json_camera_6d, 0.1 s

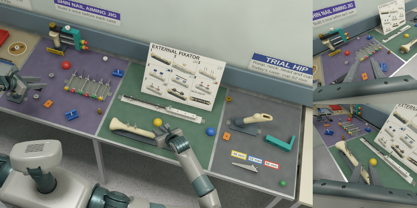R 5 130 1734, -38 -20 90, 89 -35 29, 25. L -574 -108 1718, 50 -7 86, 70 61 -36, 42. Base. Camera 1635, 6 -55 -83
{"right": {"position": [0.005, 0.130, 1.734], "rotation": [-0.258, -0.915, -0.311, 0.889, -0.350, 0.294], "gripper": 0.025}, "left": {"position": [-0.574, -0.108, 1.718], "rotation": [0.501, -0.787, -0.360, 0.704, 0.613, -0.360], "gripper": 0.042}, "base": [0.000, 0.000, 0.000]}

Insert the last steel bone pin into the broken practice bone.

{"right": {"position": [0.022, 0.083, 1.710], "rotation": [-0.232, -0.925, -0.302, 0.908, -0.317, 0.273], "gripper": 0.025}, "left": {"position": [-0.574, -0.108, 1.718], "rotation": [0.501, -0.787, -0.360, 0.704, 0.612, -0.360], "gripper": 0.042}, "base": [0.000, 0.000, 0.000]}
